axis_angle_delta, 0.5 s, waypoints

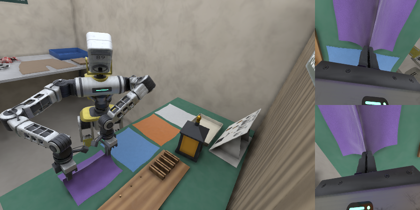R 507 -220 904, 0 0 -100, 91 41 0, 2. L 421 -30 905, 0 0 -100, -91 -41 0, 3. Base. Camera 1056 -127 1596, -75 43 -50, 43 89 13

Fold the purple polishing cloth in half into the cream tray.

right position: 0.0 -0.1 7.7; rotation: -0.38 0.90 -0.21 0.5; gripper: 0.0
left position: 0.0 0.0 7.7; rotation: 0.33 0.77 -0.54 0.6; gripper: 0.4
base: 0.0 0.0 0.0
